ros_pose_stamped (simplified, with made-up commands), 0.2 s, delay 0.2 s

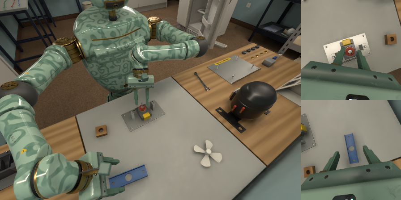R 669 -264 97, 12 52 -85, 98 -21 0, 73. L 446 -48 93, 40 -24 -88, -52 -85 -1, 37. Base. Camera 805 -225 577, -55 34 -76, 53 85 0
right_pose: {position: {x: 0.6693, y: -0.2641, z: 0.0971}, orientation: {x: -0.748, y: -0.603, z: -0.217, w: 0.172}}
right_gripper: {position: 0.0726}
left_pose: {position: {x: 0.4463, y: -0.0476, z: 0.0931}, orientation: {x: 0.934, y: -0.263, z: 0.234, w: 0.063}}
left_gripper: {position: 0.0368}
base: {forward: 0.0000, left: 0.0000, turn_left: 0.000}

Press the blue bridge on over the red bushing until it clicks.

right_pose: {position: {x: 0.6694, y: -0.2646, z: 0.0968}, orientation: {x: -0.748, y: -0.603, z: -0.217, w: 0.172}}
left_pose: {position: {x: 0.4830, y: -0.0196, z: 0.1388}, orientation: {x: 0.940, y: -0.226, z: 0.249, w: 0.052}}
left_gripper: {position: 0.0398}
